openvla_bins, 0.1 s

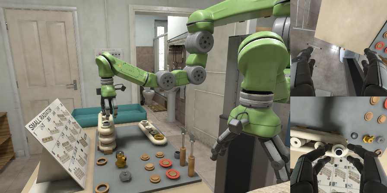R -177 87 837, 2 98 21, 45 18 -88, 44, tips 18 -30 147, 18 30 147, -18 30 147, -18 -30 146. L 237 164 391, 2 98 21, -57 -16 81, 126, tips 18 74 147, 18 -74 147, -18 -74 147, -18 74 147. Base. Camera 458, -2 -98 -21

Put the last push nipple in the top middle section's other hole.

128 128 127 128 128 128 90 128 128 128 128 128 128 128 128 128 128 128 128 128 129 127 129 128 128 255 128 128 128 128 128 128 128 128 128 128 128 128 121 124 129
